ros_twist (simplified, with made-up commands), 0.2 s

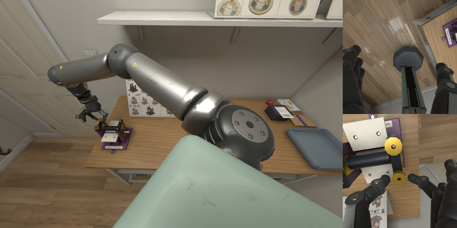R 698 -161 179, 3 1 -100, 86 52 4, 31, tips 0 -26 145, 23 82 144, 0 22 146, -23 79 145. L 595 193 373, 0 0 -100, 0 -100 0, 126, tips 0 76 145, 23 -74 147, 0 -74 147, -23 -74 147. Base. Head -54 48. Camera 104 -63 703, 39 -54 -75, -81 -59 0

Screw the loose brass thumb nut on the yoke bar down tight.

right_twist: {linear: {x: -0.006, y: 0.003, z: 0.000}, angular: {x: 0.00, y: 0.00, z: 2.18}}
right_gripper: {position: 0.032}
right_thumb: {thumb_x: 0.000, thumb_y: 0.000, thumb_z: 0.000}
right_index: {index_x: 0.000, index_y: 0.050, index_z: -0.033}
right_middle: {middle_x: 0.000, middle_y: 0.008, middle_z: 0.000}
right_ring: {ring_x: 0.000, ring_y: 0.031, ring_z: -0.018}
left_twist: {linear: {x: 0.000, y: 0.000, z: 0.000}, angular: {x: 0.00, y: 0.00, z: 0.00}}
left_gripper: {position: 0.126}
left_thumb: {thumb_x: 0.000, thumb_y: 0.000, thumb_z: 0.000}
left_index: {index_x: 0.000, index_y: 0.000, index_z: 0.000}
left_middle: {middle_x: 0.000, middle_y: 0.000, middle_z: 0.000}
left_ring: {ring_x: 0.000, ring_y: 0.000, ring_z: 0.000}
cmd_vel: {linear: {x: 0.000, y: 0.000}, angular: {z: 0.00}}
head: {pan: 0.00, tilt: 0.00}
